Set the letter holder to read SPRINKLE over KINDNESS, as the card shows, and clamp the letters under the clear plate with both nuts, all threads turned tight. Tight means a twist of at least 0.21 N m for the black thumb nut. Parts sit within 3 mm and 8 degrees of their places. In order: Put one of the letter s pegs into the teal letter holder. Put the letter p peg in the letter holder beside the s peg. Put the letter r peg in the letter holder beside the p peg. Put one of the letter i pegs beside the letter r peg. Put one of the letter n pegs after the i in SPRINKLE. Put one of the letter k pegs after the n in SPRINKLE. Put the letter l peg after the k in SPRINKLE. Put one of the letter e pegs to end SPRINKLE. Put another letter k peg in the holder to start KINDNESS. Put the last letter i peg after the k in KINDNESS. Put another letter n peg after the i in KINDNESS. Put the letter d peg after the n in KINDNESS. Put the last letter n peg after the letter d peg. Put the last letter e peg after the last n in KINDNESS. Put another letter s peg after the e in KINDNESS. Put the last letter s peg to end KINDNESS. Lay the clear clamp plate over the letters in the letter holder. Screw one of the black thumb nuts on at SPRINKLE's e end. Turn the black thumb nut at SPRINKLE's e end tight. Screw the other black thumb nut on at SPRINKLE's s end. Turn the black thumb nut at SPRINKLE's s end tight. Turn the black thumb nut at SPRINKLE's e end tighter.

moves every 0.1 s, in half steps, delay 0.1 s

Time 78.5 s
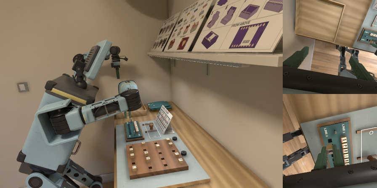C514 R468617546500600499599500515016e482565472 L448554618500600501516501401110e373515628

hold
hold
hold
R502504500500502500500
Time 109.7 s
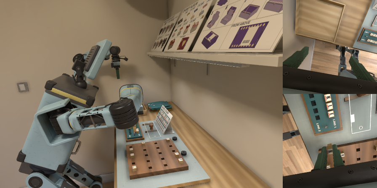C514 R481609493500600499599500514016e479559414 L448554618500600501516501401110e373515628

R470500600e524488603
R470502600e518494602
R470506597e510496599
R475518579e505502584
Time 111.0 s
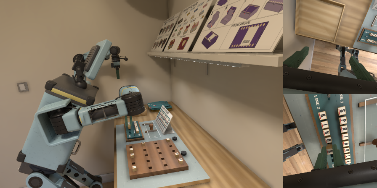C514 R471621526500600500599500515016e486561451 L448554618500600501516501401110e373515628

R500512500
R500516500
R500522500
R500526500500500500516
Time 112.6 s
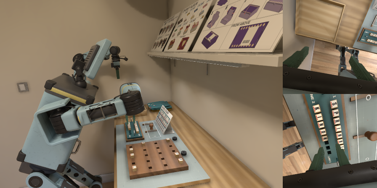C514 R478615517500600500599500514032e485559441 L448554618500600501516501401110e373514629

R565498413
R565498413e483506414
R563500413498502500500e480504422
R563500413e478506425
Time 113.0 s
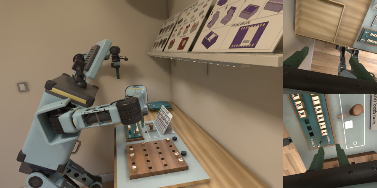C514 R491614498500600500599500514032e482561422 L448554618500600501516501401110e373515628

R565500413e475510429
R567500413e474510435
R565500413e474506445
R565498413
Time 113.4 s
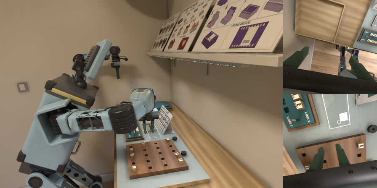C514 R506614478500600500599500513032e476563408 L448554618500600501516501401110e373514628

R563502413
R565502413
R564502415
R562506415e485504477
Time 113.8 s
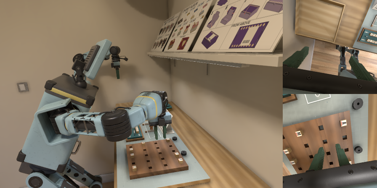C514 R520614459499600500599501514032e472565400 L448554618500600501516501401110e373514628

R562512415e487502482
R559518422
R541528446
R521530471
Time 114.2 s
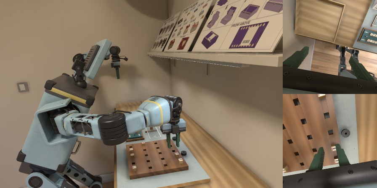C514 R531618443499600500599501513032e470567397 L448554618500600501516501401110e373514628

R508518489
hold
hold
R500516502
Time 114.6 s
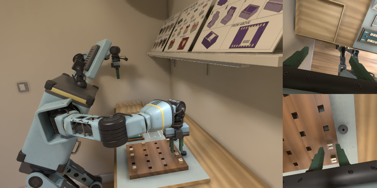C514 R532621441500600500599500513032e470568397 L448554618500600501516501401110e373514628

R502530502
R500530500
R500520500
hold
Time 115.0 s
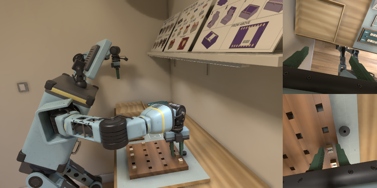C514 R533626441500600500599500513032e470570397 L448554618500600501516501401110e373514628

hold
R500500500500500500468
hold
hold
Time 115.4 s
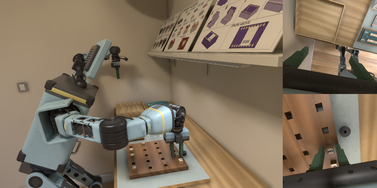C514 R532627441500600500599500513023e470571397 L448554618500600501516501401110e373514628

hold
R500498500
R500490500
R500476500
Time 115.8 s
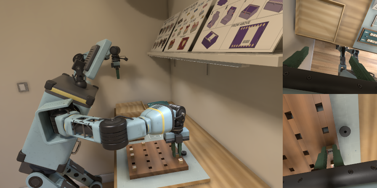C514 R532626441500600500599500513016e470570397 L448554618500600501516501401110e373514628

R500460500
R499446504
R489442516e500470502
R474446534
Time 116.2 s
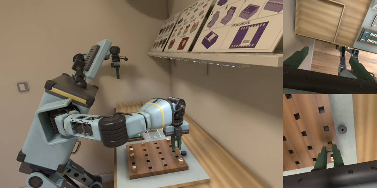C514 R532617442500600500599500513016e470568397 L448554618500600501516501401110e373514628

R457460556500500500500
R446476572
R439492577
R439498579e511492518
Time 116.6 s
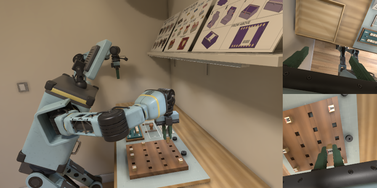C514 R520609457501600500599499513016e471563399 L448554618500600501516501401110e373515628

R439500579e513488522
R439500579e517488531
R437502579500498502500e519492533
R439498579e522490542
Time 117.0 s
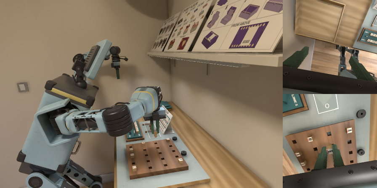C514 R507609475500600499599500514016e475561406 L448554618500600501516501401110e373515628

R439498579502498500500e523490548
R439500579e522494550
R439500579e523490560
R439502579e522488566
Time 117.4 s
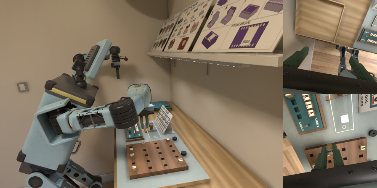C514 R495609490500600500599500515016e479559414 L448554618500600501516501401110e373514628

R439500579e519486570
R439500579
R439502579
R441506576
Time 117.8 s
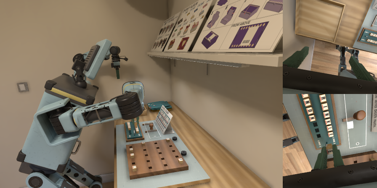C514 R480609510500600500599500515016e484556434 L448554618500600501516501401110e373514628

R451518563500498502500
R464532545e504504549
R482546523e504514525
R495550507
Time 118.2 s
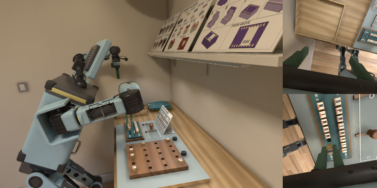C514 R472616521500600499599500515016e485558446 L448554618500600501516501401110e373515628

R500532500
R500510498
hold
hold
R500502500500502500500
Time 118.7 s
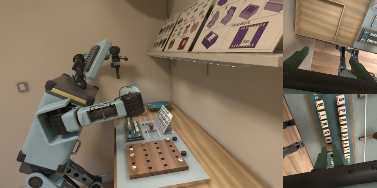C514 R472620521500600500599500516016e486560446 L448554618500600501516501401110e373515628

R500508502500504500500
R500514502
R500516500
R500522500
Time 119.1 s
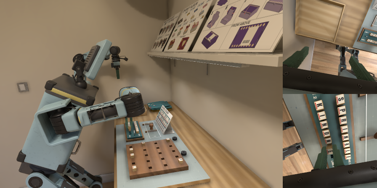C514 R472622521500600500599500514016e486562446 L448554618500600501516501401110e373515628

R500526500500500498516
R498516500
hold
R500500500
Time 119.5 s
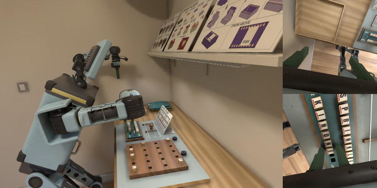C514 R472626521500600500599500514032e486563446 L448554618500600501516501401110e373515628

R502498500
R502488500
R500476500
R500460500
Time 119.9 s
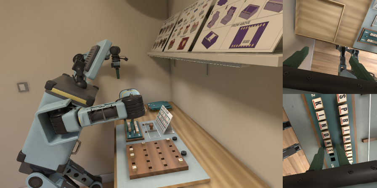C514 R472625521500600500599500514032e486563446 L448554618500600501516501401110e373515628

R501452496
R502460476
R504472452e494482450
R508484426e490486423
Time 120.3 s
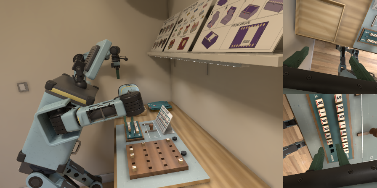C514 R472615516501600500599499514032e485558440 L448554618500600501516501401110e373515628

R509494408
R510498400500502502500
R510500400
R510500400
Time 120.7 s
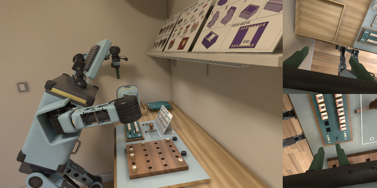C514 R474614497500600500599500513032e482558424 L448554618500600501516501401110e373515628

R510500400e454506397
R510502400e447510402
R510506402e442518408
R509514406e437520413
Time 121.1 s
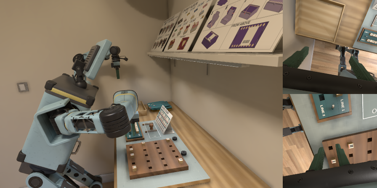C514 R476615472500600501599500513032e468562396 L448554618500600501516501401110e373514628

R508522414e437522423
R505526442
R503528470
R502518490
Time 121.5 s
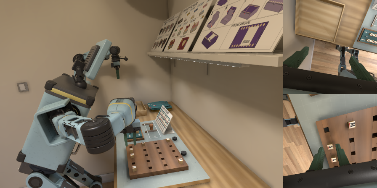C514 R477620459500600500599500513032e459566385 L448554618500600501516501401110e373515628

R500506498
hold
hold
R500516500
R500528500500498500500
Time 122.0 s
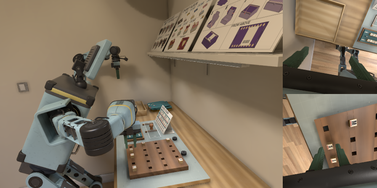C514 R477621459500600500599500513032e459567384 L448554618500600501516501401110e373515628

R500528500
R500520500
R500510500
hold
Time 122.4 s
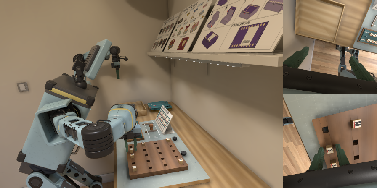C514 R477627459500600500599500514032e459569384 L448554618500600501516501401110e373515628

hold
R500500500500500500468
hold
hold
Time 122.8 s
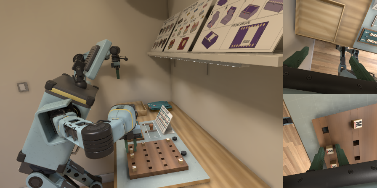C514 R477627459500600500599500514023e459569384 L448554618500600501516501401110e373515628

hold
R500494500
R500484500
R500468500
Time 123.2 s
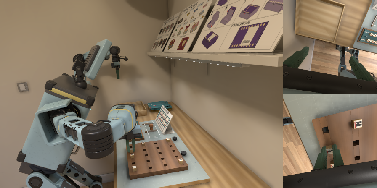C514 R477626459500600500599500514016e459569384 L448554618500600501516501401110e373515628

R500452500
R500442512
R497442532e522464526
R495452558
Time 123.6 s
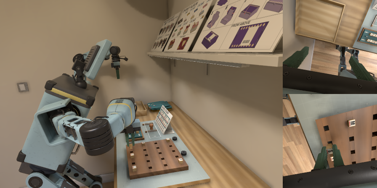C514 R477615461500600500599500514016e461563387 L448554618500600501516501401110e373515628

R493470584
R492486598
R492494602e558476592
R491498604502498500500e551478599
